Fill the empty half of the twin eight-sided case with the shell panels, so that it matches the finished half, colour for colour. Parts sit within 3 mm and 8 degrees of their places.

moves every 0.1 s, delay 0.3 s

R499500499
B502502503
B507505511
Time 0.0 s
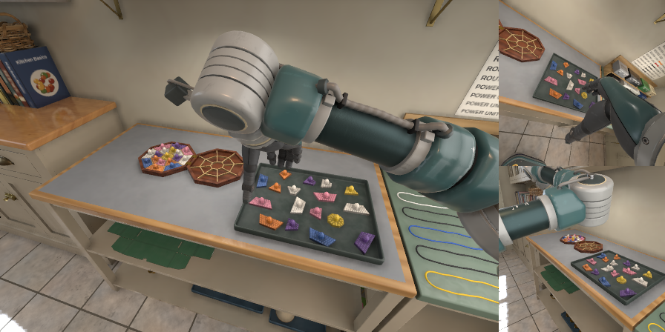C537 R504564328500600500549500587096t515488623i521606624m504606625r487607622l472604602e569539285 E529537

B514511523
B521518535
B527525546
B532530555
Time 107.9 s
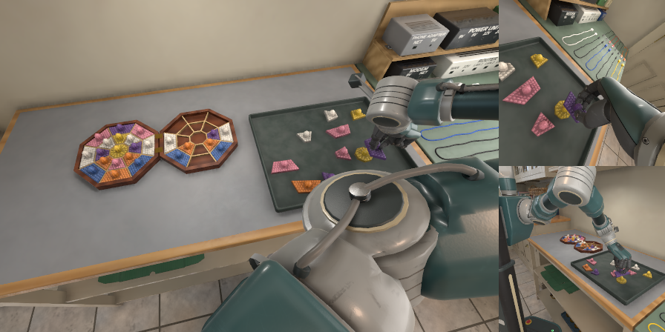C557 R581615341500600500588500547008t515535624i524560625m506555624r490542556l478542551e604522275 E454557

R449497515502481501500
R450497514503481501500
R450498514504481501500
R451499514505481501500i498492497m500498499r500501500
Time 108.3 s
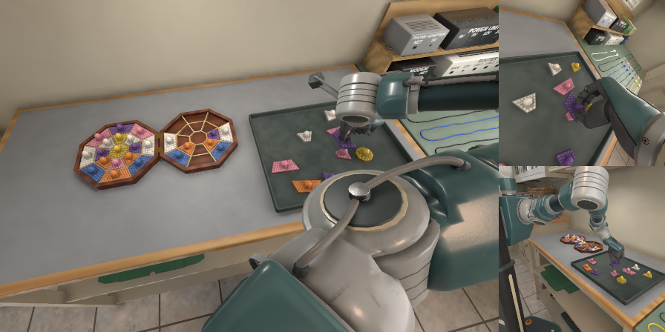C557 R560613348500600500572500570008t515535624i524560625m506555624r490542556l478542551e602526287 E454557

R451499514506481501500
R452499513507481500500
R452499512507481500500
R453499513507481500500t501510497
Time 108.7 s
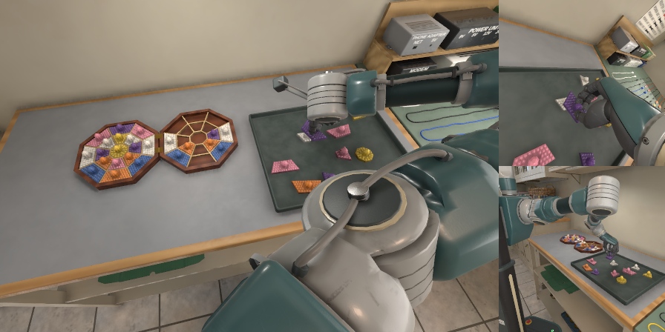C557 R540613354498600505551497586008t515535624i524560625m506555624r490543556l478542551e599532300 E454557

R453500513507482500500t501509497i499492498m500498500
R453501513508482499500
R453501512508482499500
R454501512508482499500t501511497m500497499
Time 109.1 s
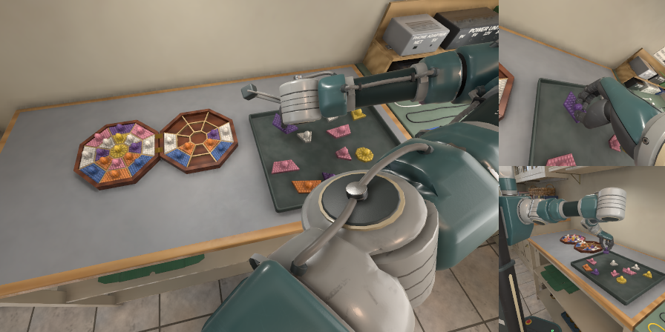C557 R521612360496599513526488596008t515535624i524560625m506555624r490543556l478542551e593539312 E454557

R454502512508482498500i498492497
R453502513508482498500t501513496i498491497
R453502513508482497500t501514495i498490496m499496498
R453502513508482497500t501515495
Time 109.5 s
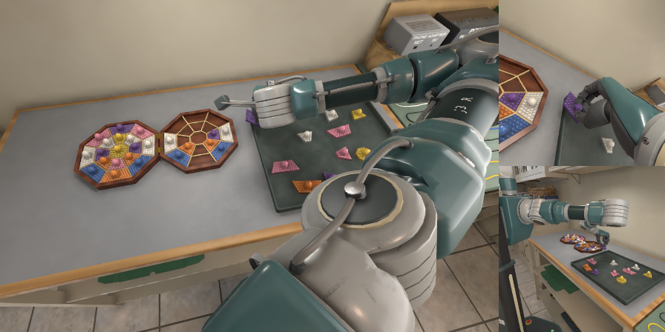C557 R502613366493597522500478598008t515535624i524560625m506555625r490543556l478542551e585547323 E454557

R453502512507482496500t502516495i498489496m499495498
R452502513507482496500e471513517
R452502513506482495500e471511516
R458502512505484496500
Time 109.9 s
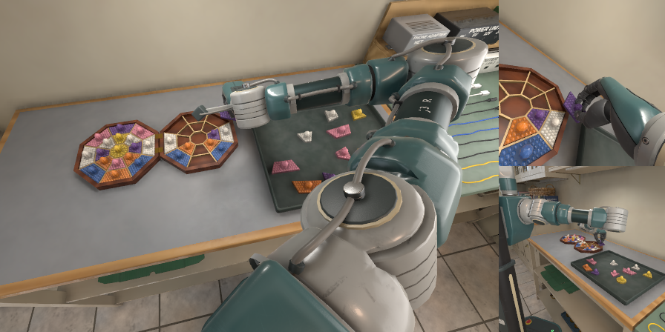C557 R483614372491595530475469592007t514535624i524560625m506554625r490543556l478542551e575556331 E454557

R466502509503487496500
R475500507502490497500
R482499504502493498500
R490500502
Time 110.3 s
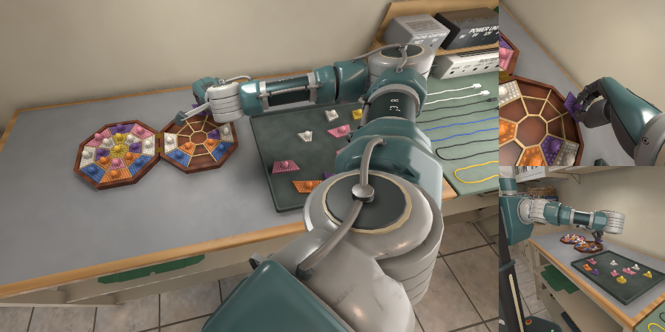C557 R464616377489593535451465580006t514535624i524560625m505554625r490543556l478542551e563562337 E454557

R495500501501498500500
hold
hold
hold
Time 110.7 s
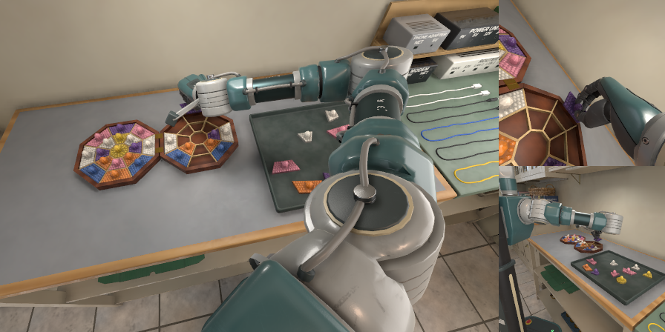C557 R456616380489593536442465573006t514535624i524560625m505554625r490543556l478542551e558564340 E454557

hold
R501499498
R502499497
Rt503515495i497488496m501497499
hold
Rt503513496i498489496m500498499
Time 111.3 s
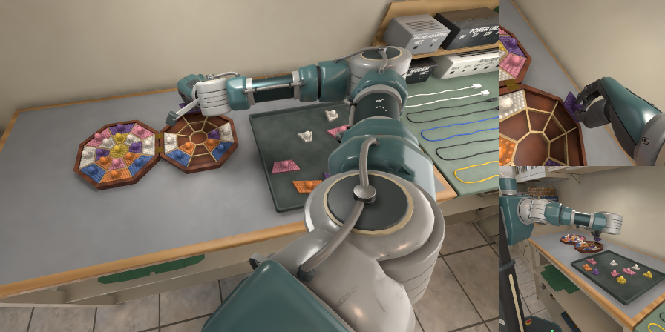C557 R455616380488593536441464572006t514535624i524560625m505554625r490543556l478542551e558564340 E454557

Rt502510497i498490497m500499500
R500500499t501510497
R500506499498502500500
R501514499497504500500
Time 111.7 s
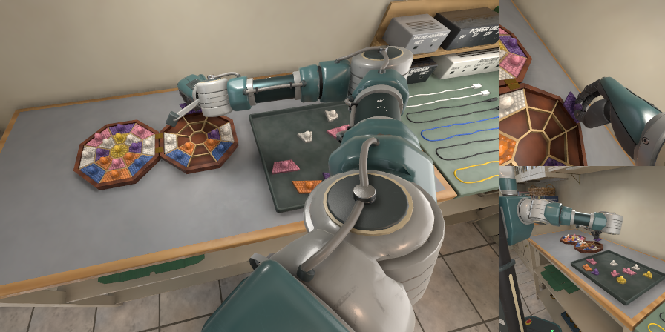C557 R456616380488593536441464573007t515535624i524560625m506554625r490543556l478542551e558564340 E454557

R501518499497504500500
R500516499
R500511498
R500506498
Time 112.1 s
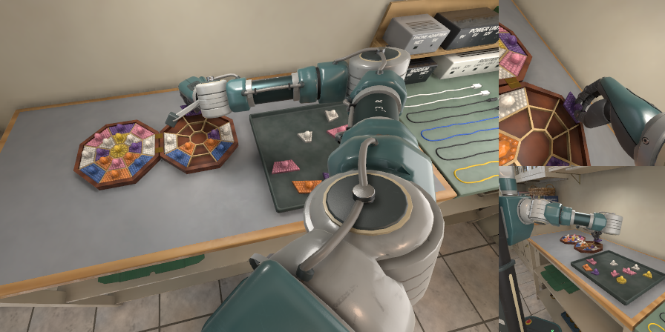C557 R456619380489593534443466575007t515535624i524560626m506554625r490543556l478542551e557565340 E454557

R501502496
R501501495
R501500494
R501500495499500500500
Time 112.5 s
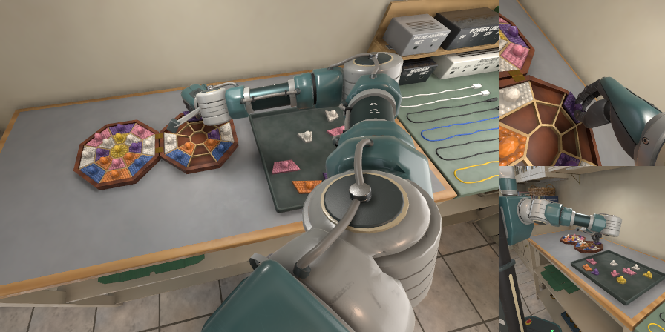C557 R456624380490594533444467576007t515535624i524560626m506554625r490543556l478542551e556567340 E454557

R500500497494500499500
R500501500488500497500t502511497i498489496m500498499
R499502502484499496500t502512496i498488495m500497498
R499503503482499496500t502513495i498487495m500496498
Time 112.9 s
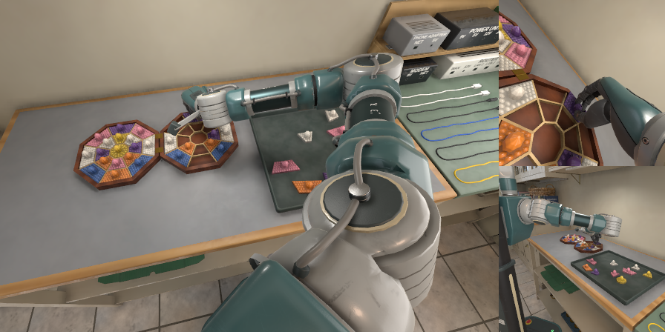C557 R456625378489594533445467576007t515535624i524560626m506554625r490543556l478542551e557567340 E454557

R499503503482500496500t502514495m500495498
R499502503484500497500i497486495
R499501501489500498500
hold
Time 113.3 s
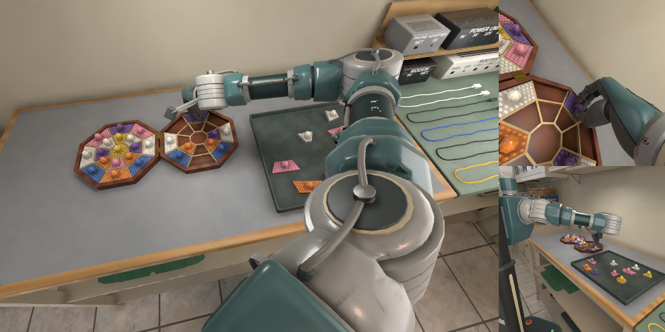C557 R456626379494599514443485581007t515536624i524561626m506555625r490543556l478542551e555565341 E454557

hold
hold
Rt501508498i499492498m500498499
R500499498t500501500i500499500m500499500
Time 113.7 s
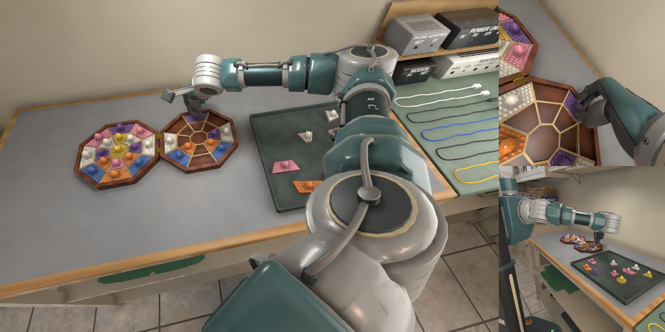C558 R456627380497600498443500582006t515536624i524560626m506554625r490543556l478542551e552564341 E454557

Rt500499500i500501500m500501500
R500499499t500499500i499502500m500502500
Rt500498500m500502500
R500498499t500497500i500502500m500503500
R500496499t500492500i500507499m500513500r500499502l500499501e500495501
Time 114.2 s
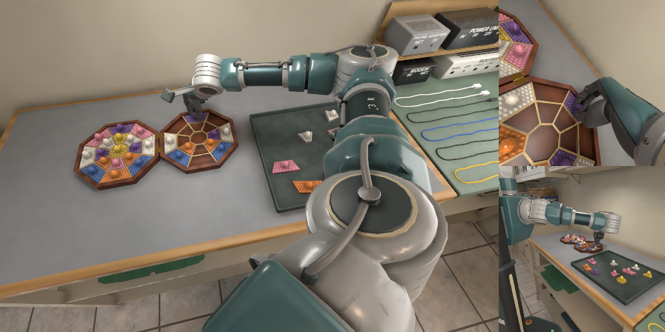C557 R456626380497600498443500582009t515535624i524562626m506555626r490543556l478542551e552564342 E454557

R500492499t500488500i500513499m500515499r500500504l501498505
R500487499i500509499m500514499r500499504l501499504
R502484498t501494500i500503500m500506500r500497504l500500505
R510482495500498500500r500497504l500499504
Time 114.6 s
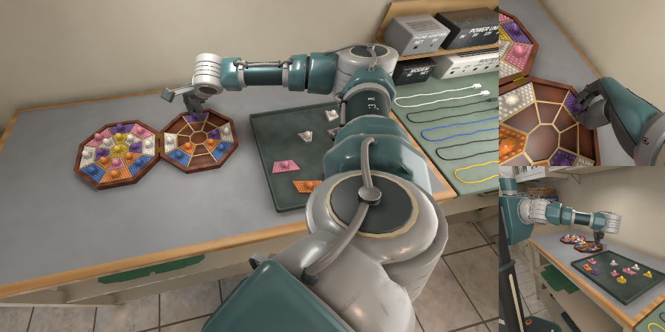C557 R456626380497600498443500582016t514531624i524565626m506560625r490543556l478541551e552563342 E454557

R521483492500495499500r500499504l501499504
R534486489501493499500i500499500r500501503
R542489487501491500500r500500502
R549493485501489500500r500500502l500500501
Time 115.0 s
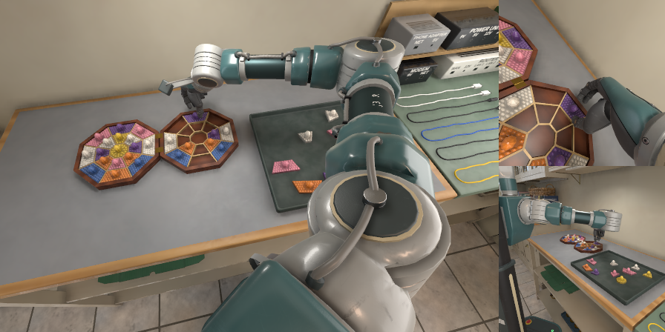C557 R458620380497600498442500582036t515522624i524573625m506573625r490540562l478540557e554561341 E454557

R553495484500488499500
R554496483500488499500
R554496482500488499500
R555497482501488499500
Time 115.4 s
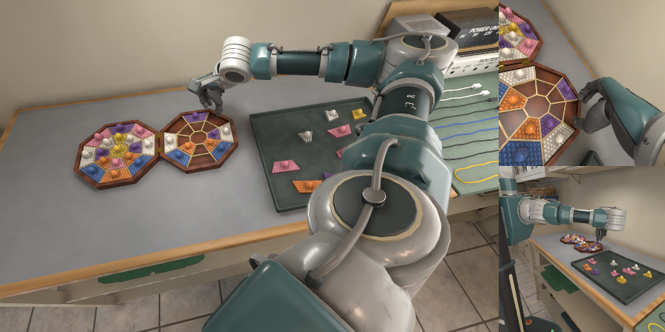C557 R473616375497600499433499574036t515521624i524572625m506573625r490540565l479539559e570555334 E454557

R555498483500488499500
R555499483500488499500e531480458
R555499484500488499500e527484458
R555500483500488499500e524490458
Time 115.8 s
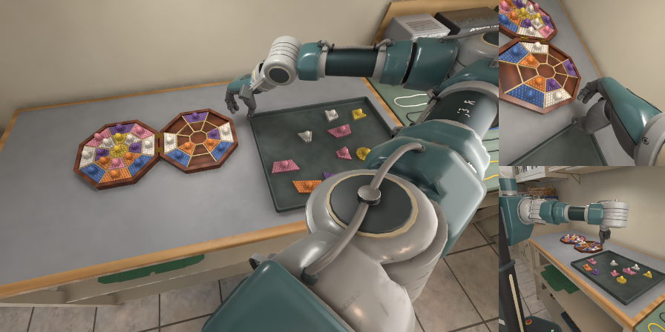C557 R496614369499600500421499562036t515521624i524572625m506573625r490540566l479539560e588546319 E454557

R555502483500488499500
R554502483500488500500
R554502483500488500500
R554503483500487500500
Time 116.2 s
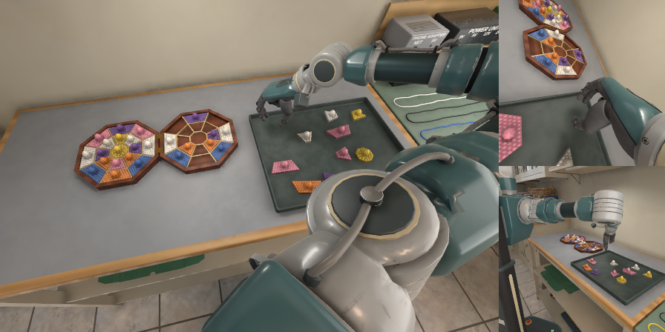C557 R518614362500600500412500548036t515521624i524572625m506573625r490540566l479539560e599539302 E454557

R554504483500487499500
R554505483499488499500
R554505484499488499500
R554505484500488499500
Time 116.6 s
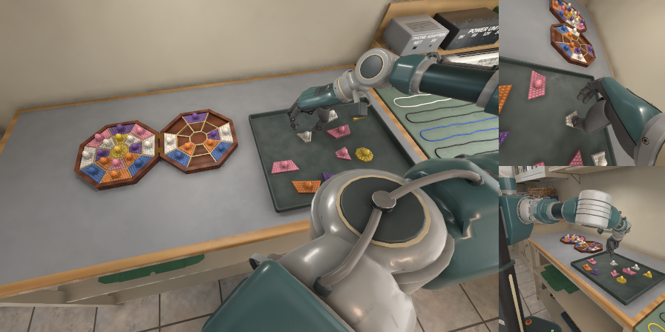C557 R540615356499600500405499533036t515521624i524572625m506573625r490540566l479539560e606541285 E454557

R553505484500488499500
R547505486499489499500
R538505489499491499500
R527504492500493499500
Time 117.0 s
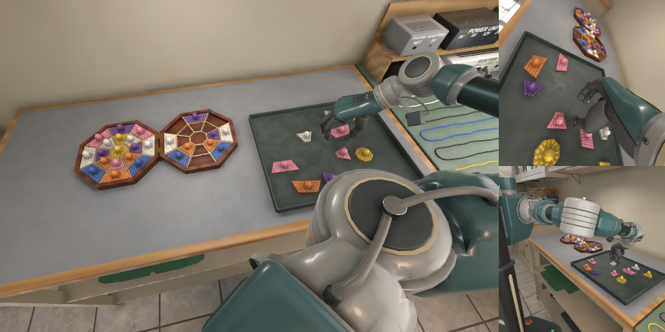C557 R563617349500600500401499516036t515521624i524572625m506573625r490540566l479539560e608545274 E454557

R518502494500495499500
R510500497
R505500499
hold
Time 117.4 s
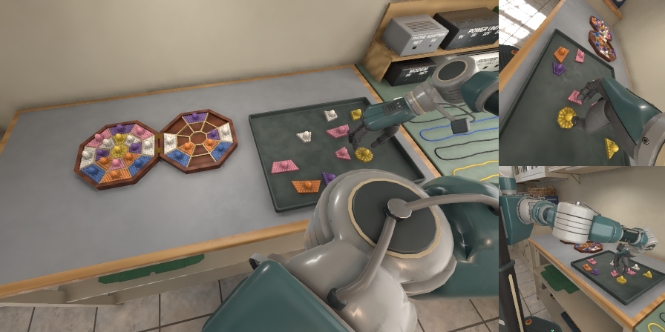C557 R579619344499600500400499503036t515521624i524572625m506573625r490540566l479539560e609547270 E454557

hold
hold
hold
hold
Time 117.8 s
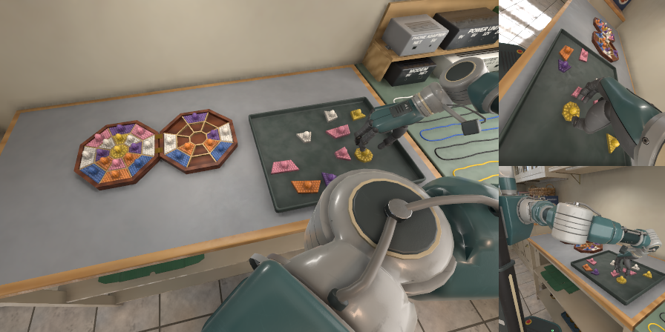C557 R583620344500600500400500501036t515521624i524572625m506573625r490540566l479539560e609547269 E454557

R497500501
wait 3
R498505501t500504500i500496500m500496500
R497511502t500505500i500495500
R497516502i500495500m500495500
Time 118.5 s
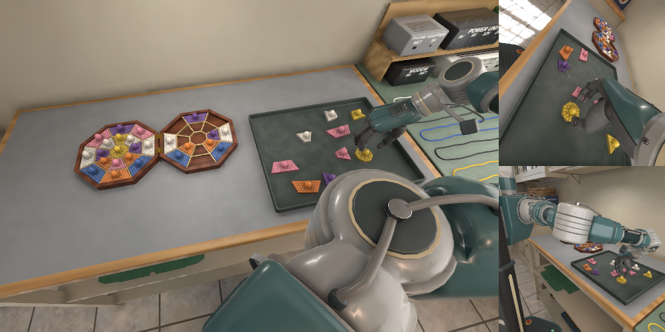C557 R582620344500600500400500501036t515521624i524572625m506573625r490540566l479539560e609547270 E454557

R498516501t500504500i500495500m500495500
R498511500t500504500i500495500
R499506500i500495500m500495500
R499503499t500504500i500495500m500495500
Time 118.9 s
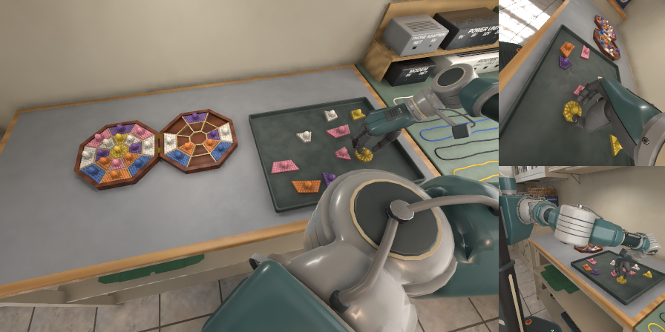C557 R582625345500600500400500501027t515526624i524567625m506568625r490540566l479539560e609549271 E454557

Rt500504500i500495500m500495500
Ri500495500m500495500
R498500500t500505500i500495500m500495500
Rt500505500i500498500m500495500
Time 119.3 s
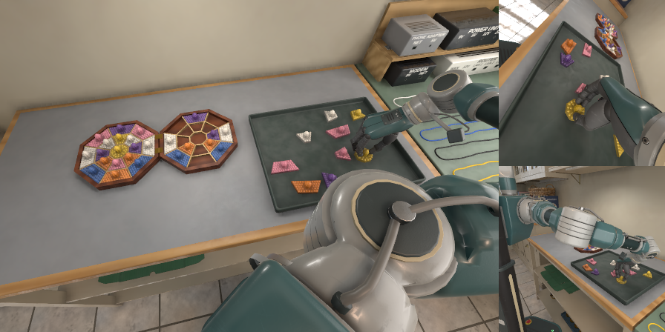C557 R582627345500600500400500501017t515529624i524561625m506562625r490540566l479539560e609550272 E454557

R499500500t499500500i500500499m500495500
R499499500t500503499i499497499m500499500
Rt500509497i499494498m500497498r500500499l500500499
Rt501516495i498491498m499495497r500500497l500500497
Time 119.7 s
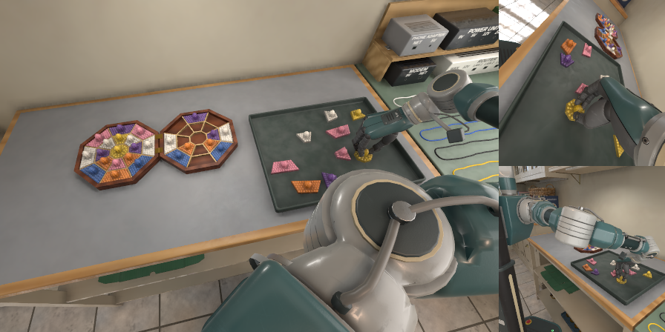C557 R582627345500600500400500501011t515531625i524558626m506557626r490540566l479539560e609550272 E454557

R498498500t501515496i499493498l501500497
R498495499r500500497
R499492499t502513496i499492497r500500497l501501497
R499488499t502513496i498492497m500494497
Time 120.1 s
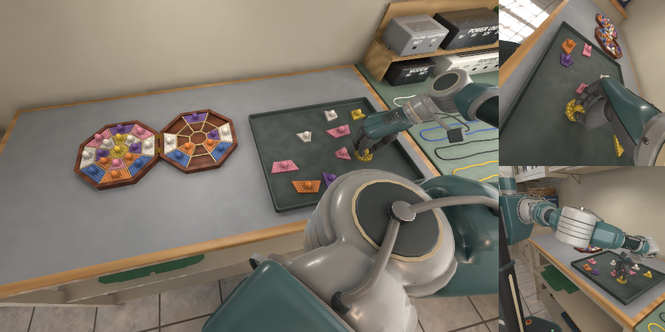C557 R582627345500600500400500501009t515533624i524557626m506556625r490540564l479539558e608550272 E454557

R499484500r500500497
R499482500r499500497l500500498
R499482500t502514496i498492497l500500498
R499487500r500501497l500500498
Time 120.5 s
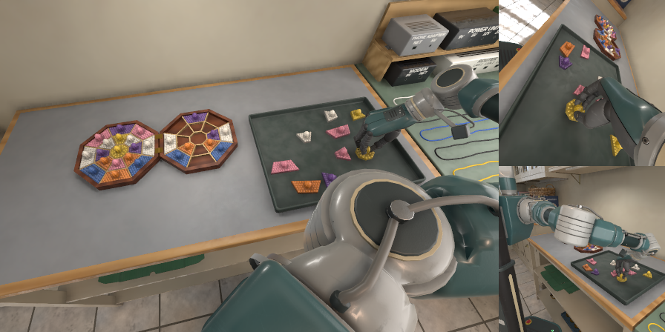C557 R581623345500600500400500501008t515533624i524557626m506556625r491540561l479540555e609549271 E454557

R499493500t502515495i498491497r500501498l500501498
Rm500494497
Rr500501499
Rl500501499
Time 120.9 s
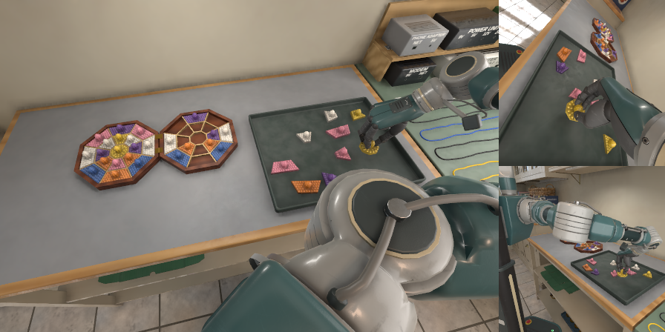C557 R582617345500600500400500501008t515533624i524557626m506556625r490541558l479540552e609547270 E454557

Rr500502499
R497499500500499500500
R490498500500498500500
R481498502500497500500
R470497503500495500500
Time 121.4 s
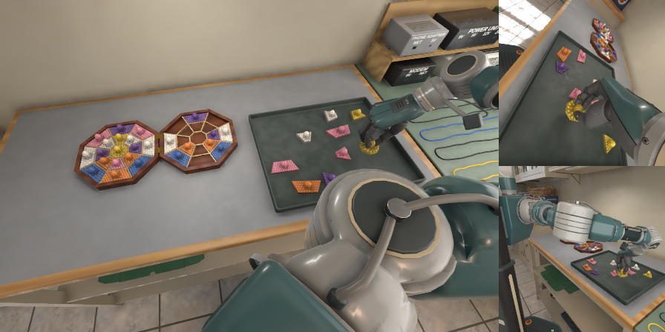C557 R582617345500600500400500501008t515534624i524557626m506556625r490542556l478542551e609547270 E454557

R460496505500494500500
R450494506500492500500
R443494507500490500500
R439494508500489500500
